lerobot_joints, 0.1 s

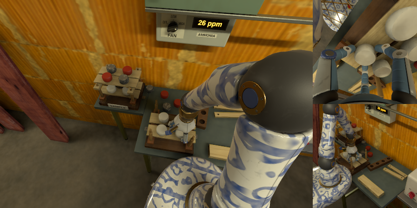R joints -30 15 -1 138 1 28 5, 323 148 898, 0 0 -100, 92 40 0, 54, tips 0 -35 146, 31 18 146, -30 18 146. Torso joints 543. Base. Head 18 55. Camera 9 173 1556, 55 17 -82, 30 -95 0
{"j1.pos": -30.3, "j2.pos": 14.5, "j3.pos": -1.2, "j4.pos": 137.9, "j5.pos": 1.1, "j6.pos": 27.8, "j7.pos": 4.6, "grip.pos": 38, "thumb_x.pos": 0.0, "thumb_y.pos": -34.6, "thumb_z.pos": 146.4, "index_x.pos": 31.0, "index_y.pos": 17.7, "index_z.pos": 146.1, "middle_x.pos": -30.2, "middle_y.pos": 17.9, "middle_z.pos": 146.4, "t1.pos": 542.7, "forward.pos": 0.0, "left.pos": 0.0, "turn_left.pos": 0.0, "pan.pos": 17.7, "tilt.pos": 55.0}

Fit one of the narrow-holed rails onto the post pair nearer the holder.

{"j1.pos": -30.3, "j2.pos": 11.6, "j3.pos": -1.3, "j4.pos": 137.3, "j5.pos": 0.9, "j6.pos": 31.2, "j7.pos": 4.8, "grip.pos": 44, "thumb_x.pos": 0.0, "thumb_y.pos": -39.0, "thumb_z.pos": 146.3, "index_x.pos": 33.9, "index_y.pos": 19.0, "index_z.pos": 146.1, "middle_x.pos": -33.2, "middle_y.pos": 19.1, "middle_z.pos": 146.4, "t1.pos": 542.7, "forward.pos": 0.0, "left.pos": 0.0, "turn_left.pos": 0.0, "pan.pos": 17.6, "tilt.pos": 55.0}
